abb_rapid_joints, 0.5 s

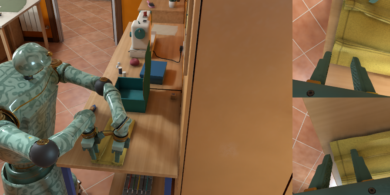R joints 119 28 -107 121 -121 90 -118, 458 -81 45, 11 0 -99, -9 100 -1, 35. L joints 104 -8 -89 54 130 -113 -77, 569 -74 45, -13 -1 -99, -8 100 0, 36. Torso joints 161. Base. Camera 893 -944 1026, -17 80 -58, 98 21 0
T_ROB_R: MoveAbsJ [119.1,27.5,-106.8,121.5,-120.5,89.7,-117.6], vmax, fine, tool0;
T_ROB_R: g_MoveTo 34.6;
T_ROB_L: MoveAbsJ [104.1,-8.1,-88.7,53.7,129.7,-112.6,-76.6], vmax, fine, tool0;
T_ROB_L: g_MoveTo 36.4;
Set_torso [160.7];
Set_base [0.0,0.0,0.0];

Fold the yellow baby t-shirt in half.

T_ROB_R: MoveAbsJ [116.9,26.3,-108.3,120.8,-123.1,88.1,-115.8], vmax, fine, tool0;
T_ROB_L: MoveAbsJ [102.0,-7.1,-88.9,54.7,126.3,-110.1,-77.8], vmax, fine, tool0;
Set_base [0.0,-0.2,0.0];
